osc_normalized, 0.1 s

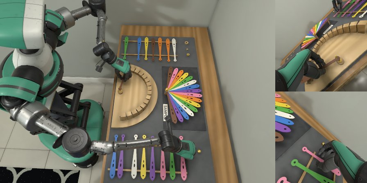R 754 -317 831, -1 0 -100, 100 3 -1, 20, tips 15 29 124, 24 65 125, 6 64 125, -10 40 66, -21 39 59. L 448 65 866, 0 0 -100, -98 18 0, 7, tips 14 -33 125, 24 -54 126, 6 -56 125, -10 -41 61, -22 -40 55. Base. Camera 557 -574 1768, -3 52 -85, 100 4 -1

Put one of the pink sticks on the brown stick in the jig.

[0.001, 0.001, -0.011, 0.000, 0.000, 0.000, 0.61, 0.000, 0.009, 0.000, -0.001, -0.007, 0.005, 0.000, -0.010, 0.000, 0.000, 0.000, 0.000, 0.000, 0.000, 0.000, -0.001, 0.000, -0.030, 0.000, 0.000, 0.000, 1.00, 0.000, 0.000, 0.000, 0.000, 0.000, 0.000, 0.000, 0.000, 0.000, 0.000, 0.000, 0.000, 0.000, 0.000, 0.000, 0.000, 0.000, 0.000]
